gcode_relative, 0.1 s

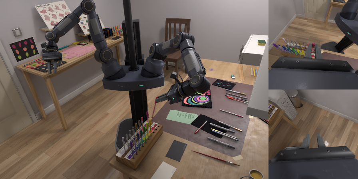R 313 -480 347, 60 2 -80, 3 -100 0, 24. L 568 178 275, -30 -79 -53, -93 36 -1, 10. Base. Camera 1367 161 820, -85 -11 -51, -7 99 -10

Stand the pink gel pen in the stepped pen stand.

T2 G91 G1 X-2.3 Y-6.8 Z-20.3 A-1.3 B1.0 C0.0 S0.1
